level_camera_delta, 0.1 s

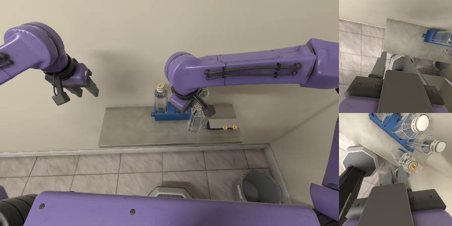R 63 449 301, 14 97 21, 63 -25 73, 16. L -274 403 329, 0 98 21, 100 0 3, 44. Base. Head 3 59. Camera 705, 0 85 52, 100 0 0

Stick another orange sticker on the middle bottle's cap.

R560526485519525482500 L500500500 B500500500 E500500
